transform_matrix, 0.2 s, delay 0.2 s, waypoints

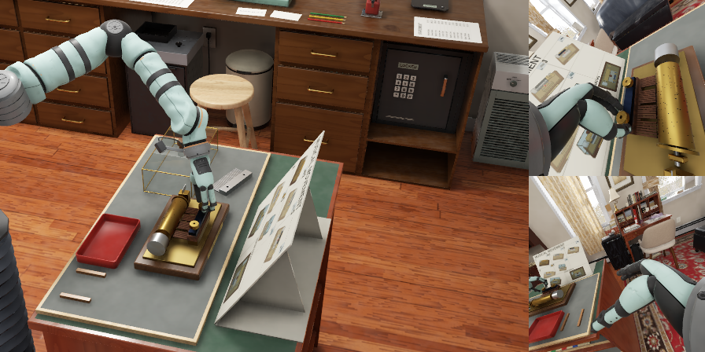R 411 -135 1013, -5 91 -41, 99 1 -11, 81, tips 13 -10 103, 18 89 104, 3 90 105. L 489 464 902, -1 1 -100, -90 43 1, 27, tips 13 -20 104, 18 -59 105, 4 -59 105. Base. Camera 1328 -485 1894, -46 67 -58, 81 59 4
right matrix: 0.093 0.994 -0.054 0.411 0.415 0.011 0.910 -0.135 0.905 -0.107 -0.412 1.013; gripper: 0.081; thumb: 0.013 -0.010 0.103; index: 0.018 0.089 0.104; middle: 0.003 0.090 0.105
left matrix: -0.426 -0.905 -0.008 0.489 -0.905 0.426 0.005 0.464 -0.001 0.009 -1.000 0.902; gripper: 0.027; thumb: 0.013 -0.020 0.104; index: 0.018 -0.059 0.105; middle: 0.004 -0.059 0.105
base: 0.000 0.000 0.000

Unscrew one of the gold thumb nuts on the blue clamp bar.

right matrix: 0.093 0.994 -0.056 0.411 0.415 0.013 0.910 -0.135 0.905 -0.108 -0.411 1.013
left matrix: -0.900 -0.436 0.007 0.490 -0.436 0.900 0.004 0.462 -0.008 0.000 -1.000 0.902; gripper: 0.026; thumb: 0.013 -0.019 0.104; middle: 0.003 -0.059 0.106
